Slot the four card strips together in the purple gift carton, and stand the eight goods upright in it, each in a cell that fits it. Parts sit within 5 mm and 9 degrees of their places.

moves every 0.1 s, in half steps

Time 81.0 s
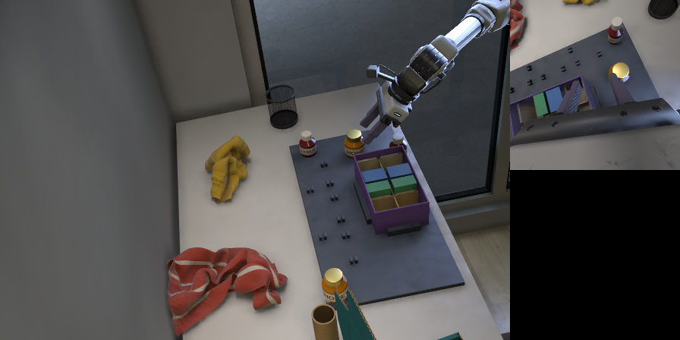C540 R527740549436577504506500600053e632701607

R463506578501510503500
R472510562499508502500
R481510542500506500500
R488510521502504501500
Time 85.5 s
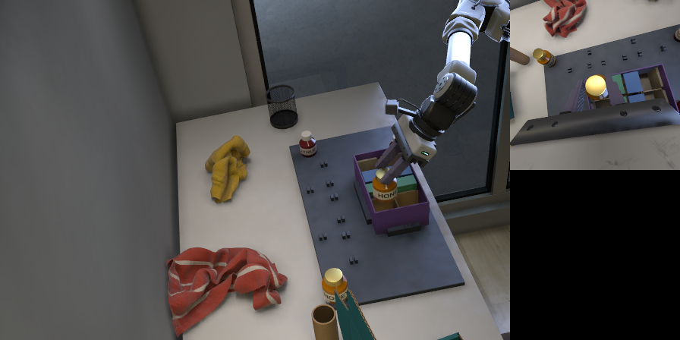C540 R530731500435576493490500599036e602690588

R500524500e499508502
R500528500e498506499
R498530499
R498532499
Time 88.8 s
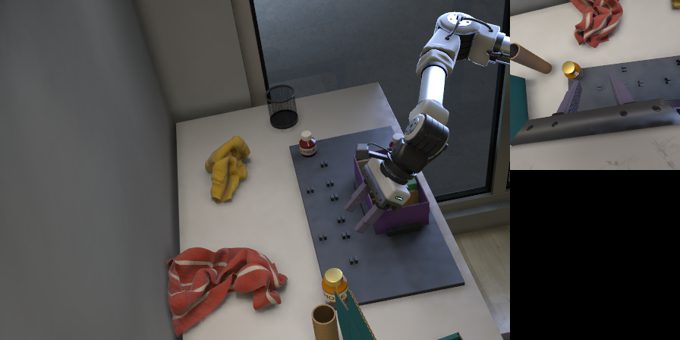C540 R510735471435574486479500598052e584692566

R442504415498490503500
R445512419498490503500
R450520426501492503500
R462528444499494502500
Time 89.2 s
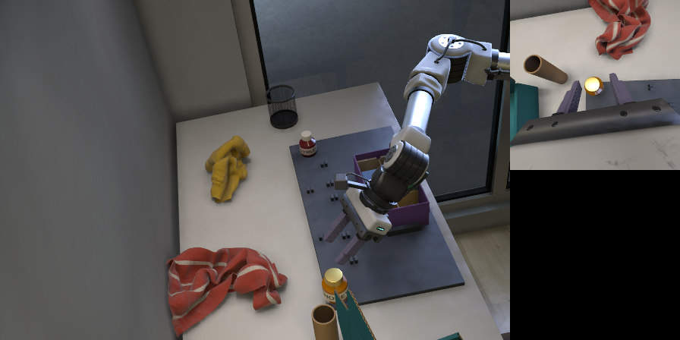C540 R499738454435574482472500596052e576696549

R477532467499496502500
R489526487499496502500
R497516496
R499508502
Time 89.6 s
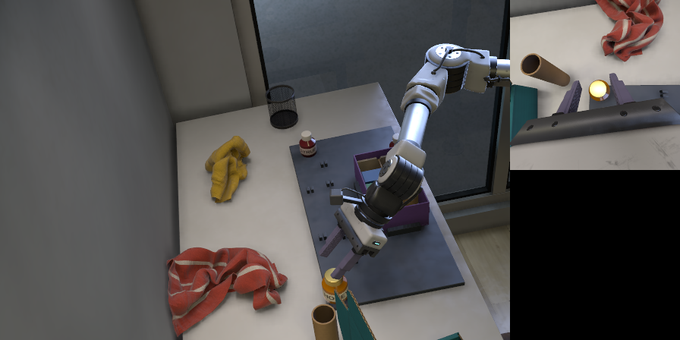C540 R497743451435573480470500596052e574699545

hold
hold
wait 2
R500514500
R500528500
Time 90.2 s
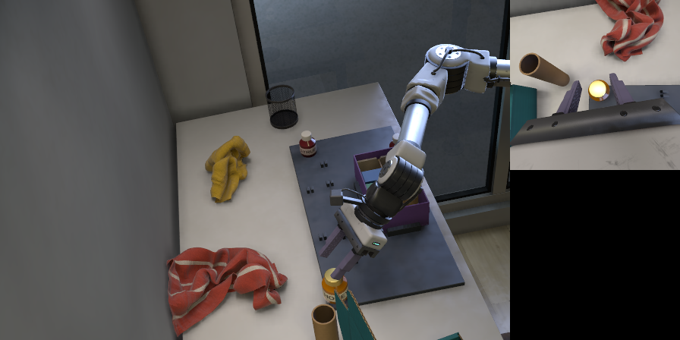C540 R497744452435573480470500595052e574700545

R500538500
R500538500500500500479
R501526498
hold
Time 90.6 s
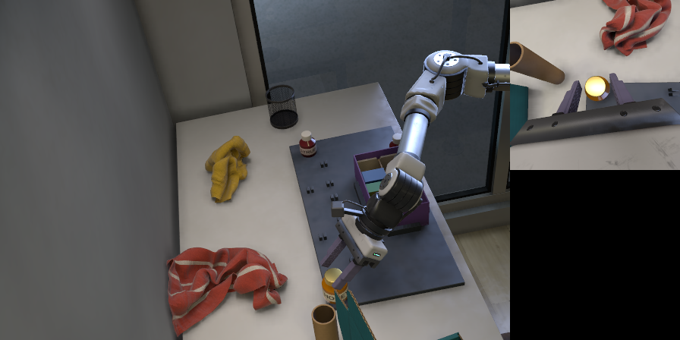C540 R497752451435573480470500595052e574704545

R500502500
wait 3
R499502502500500500495
hold
hold
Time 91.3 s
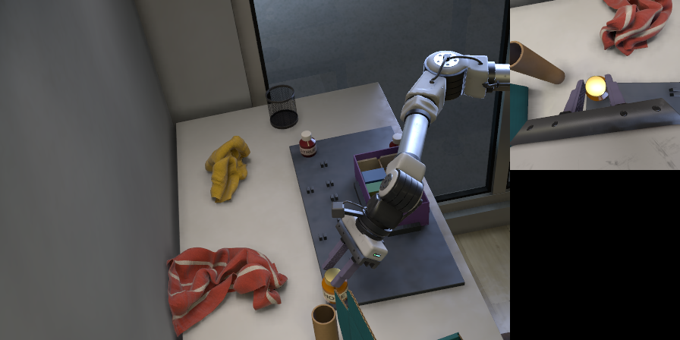C540 R497752451435573479470500595036e574704545

R500486500
R501468503500502500500
R508436509499504502500
R520414521499506502500
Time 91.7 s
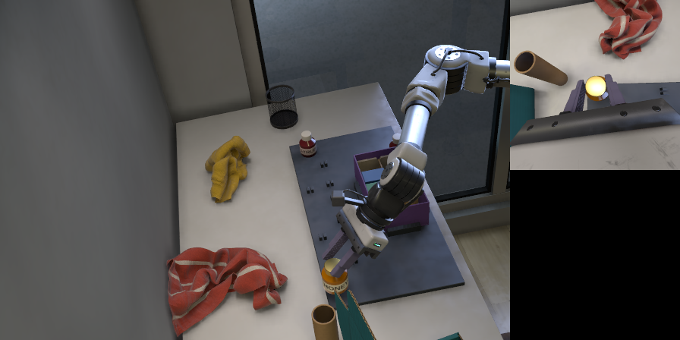C540 R498743453434573481472500596036e574701546

R541416541500506500500e520446541
R556432559500506500500e529452562
R567450572500508500500e536464575
R572466580500508500500e541472578
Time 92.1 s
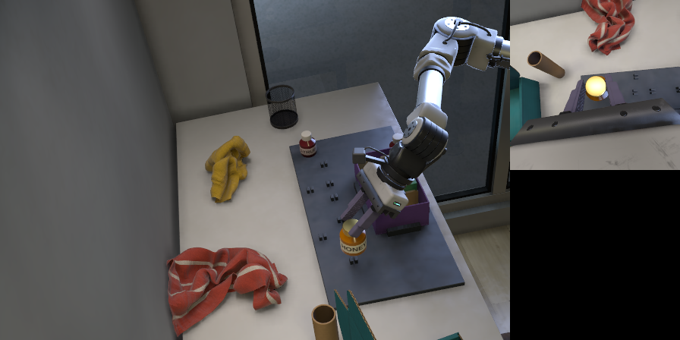C540 R511729466433573484477500597036e580691558

R576480582500508500500e546482581
R576488582500508500500e552484580
R576494582500508500500
R576498584500506500500
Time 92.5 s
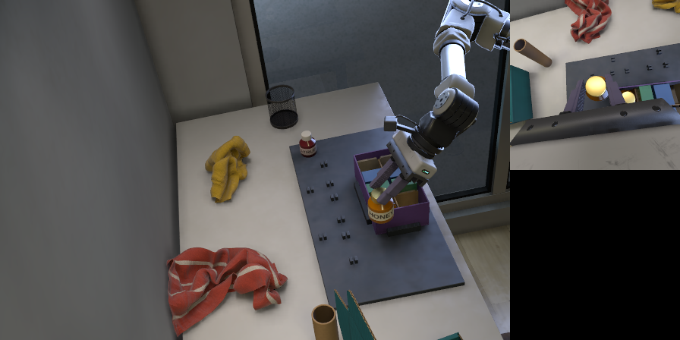C540 R525727481432572487482501598036e592687575

R576502584500508500500
R573506578500508500500
R559510563500506500500
R542512547500504500500
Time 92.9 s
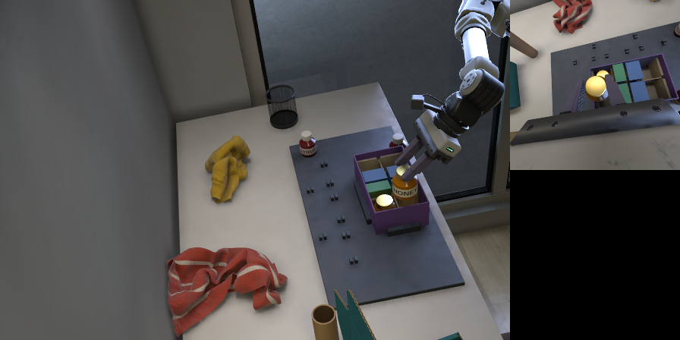C540 R542728499431572491487501599036e606688590

R525512528
R511510513
hold
hold
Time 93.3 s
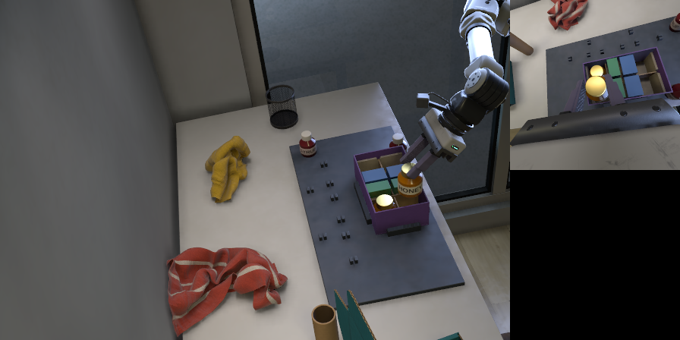C540 R544730501432572491488501599036e610690593

hold
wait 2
R500508500
R500520500
R501526498
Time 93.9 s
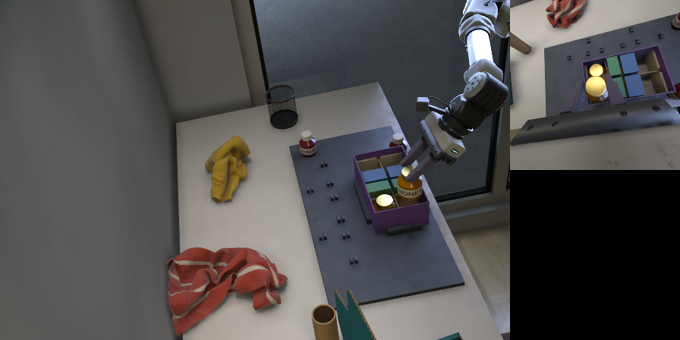C540 R544732501431572491488501599036e609691593

R503526499
R504530500
R504532500498502499500
R502536501
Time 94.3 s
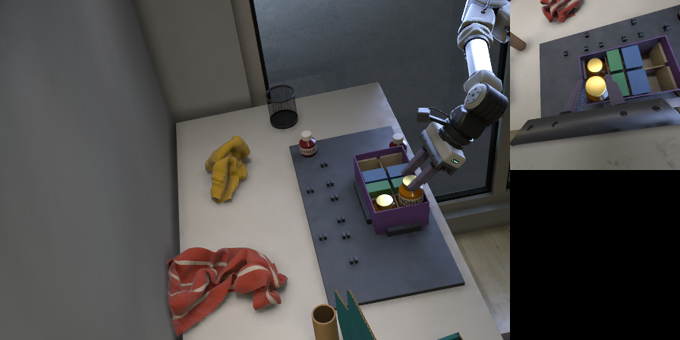C540 R545740501432572491489501599036e608694594

R500540500500500500500
R500540500e495516497
R500536500e497512501
R501526498
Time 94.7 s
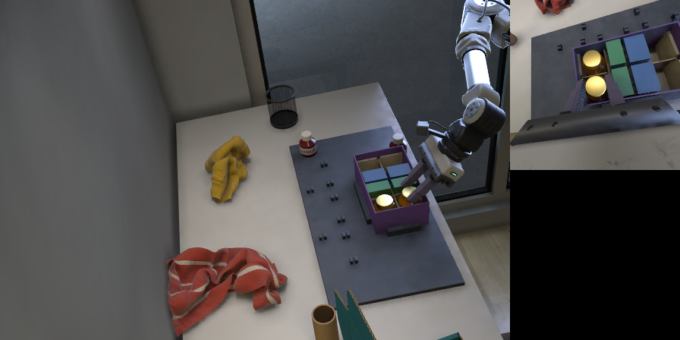C540 R544749501432572491488501599036e607698594

R503516499
R502508501
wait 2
R500500500500500500510
R500500500500500500504
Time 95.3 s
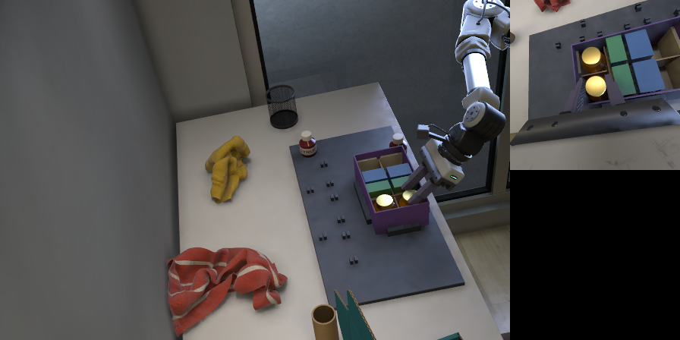C540 R544751501432572491488501599036e607700594

hold
hold
hold
hold
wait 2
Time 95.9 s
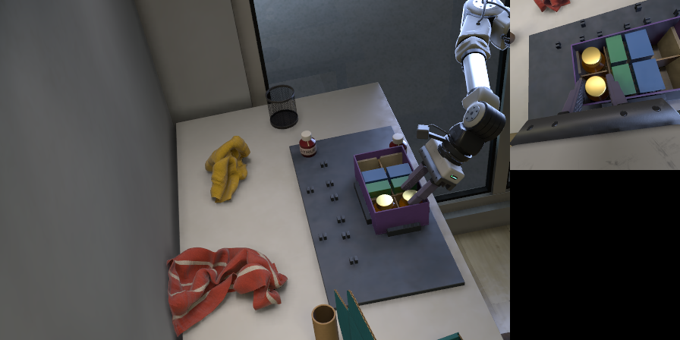C540 R544751501432572491488501599040e607700594

R500486500
R499468502
R501444507
R503430520501504498503
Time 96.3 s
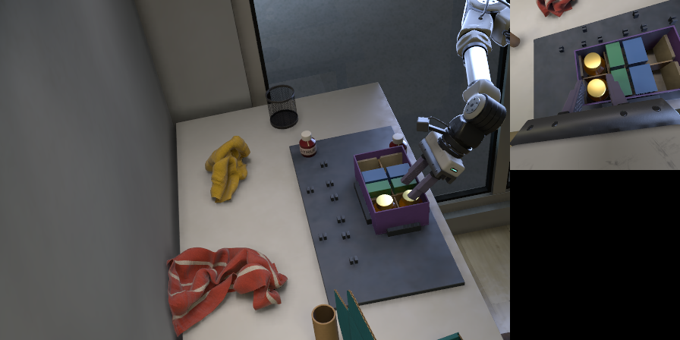C540 R545744502432572491488501599040e608696594

R503446557502508497500
R502474591500512496500
R501490608500514496500
R503496609500512496503e595502544
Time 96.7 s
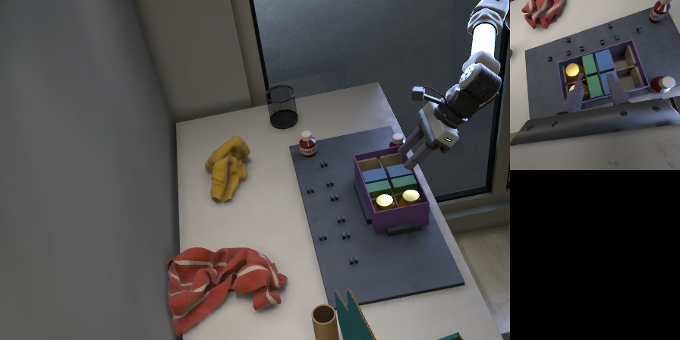C540 R545736519433574497496501600043e623694602

R503500609501512494500
R503502609501514494500
R502508607500514496500
R501516599500514496500
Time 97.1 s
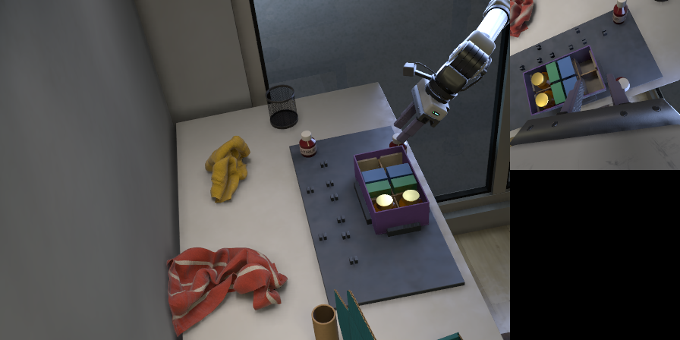C540 R546736543436577504506500600043e643696609

R503526577500512496500
R501532547499508497500
R499526522
R500516509501502498500
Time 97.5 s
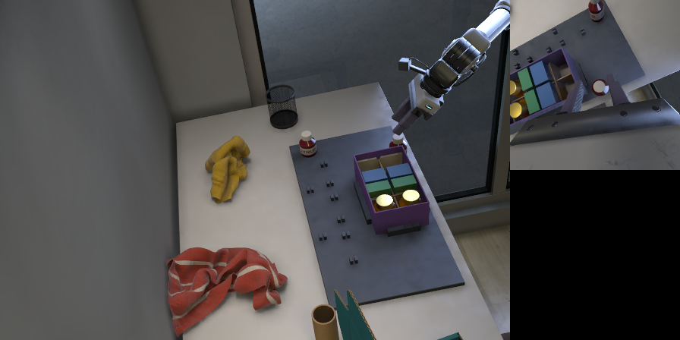C540 R547742555438578507512501599043e650700611

hold
hold
hold
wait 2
R500516500
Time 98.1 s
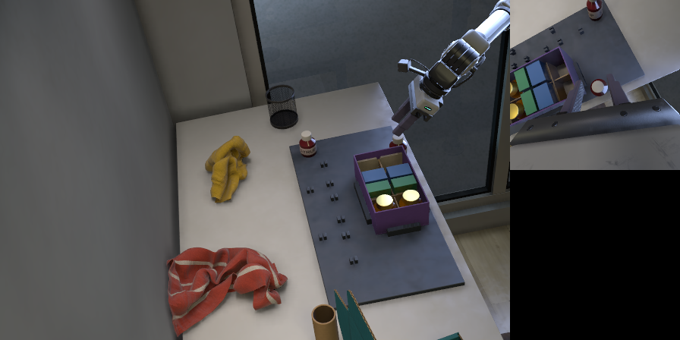C540 R547743555439579508513500599043e650700611

R500530500
R500538500
R500538500500500500478
R500526500
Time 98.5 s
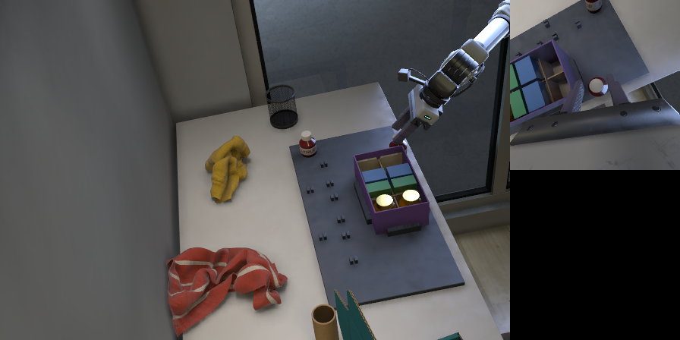C540 R547749555439579508513500599043e650704611

R500510500
hold
R500500500
hold
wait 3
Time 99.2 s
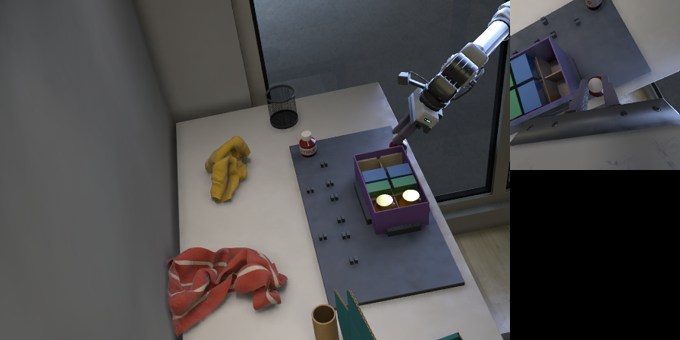C540 R547752555439579508513500599025e650705611

R500488500
R500474500
R499452497500496500500
R496434495500490500500
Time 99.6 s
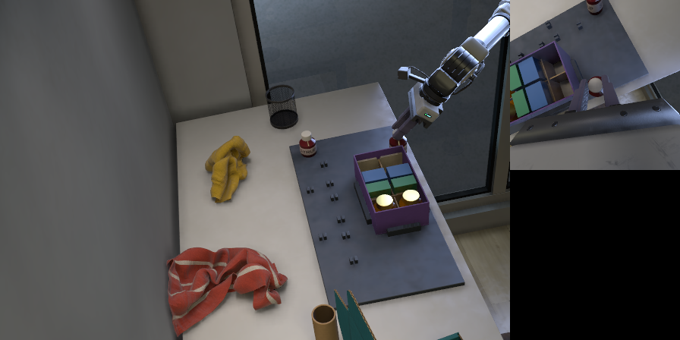C540 R547746555439579507511500599025e650702611

R487422486500488500500e494454494
R476420473500486500500
R459442454500484500500
R445468439500484500500
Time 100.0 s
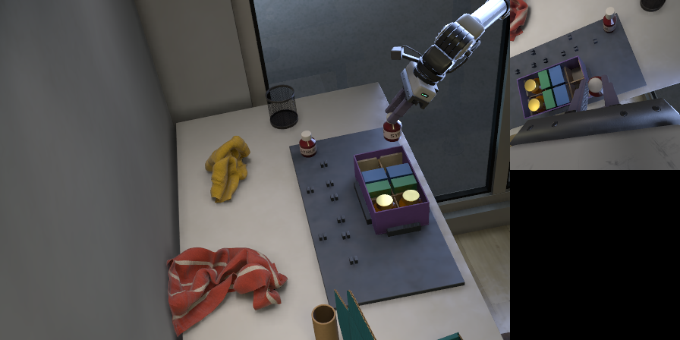C540 R541731549439579500501500600025e644693609

R439488433500486500500
R443498438499486502500
R456502452499490502500
R470506467500494500500
